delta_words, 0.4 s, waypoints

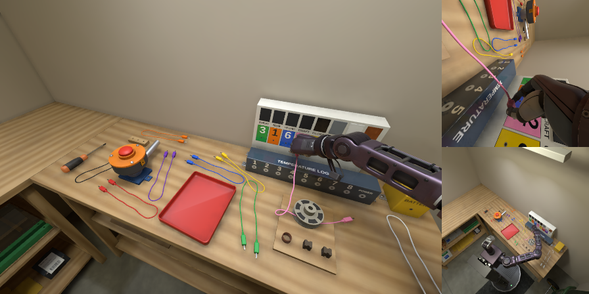R 268 423 481, 25 74 62, -93 0 37, 2, tips 13 30 104, 14 50 105, 5 37 53, -8 36 47, -19 35 43. Base. Head 11 40. Camera 553, 0 64 77, 100 0 0

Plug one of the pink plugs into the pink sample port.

R right 6 up 1 away 8 cw 1 close 2t501509497i501491497m500500500r500499501l500500500 B500500500
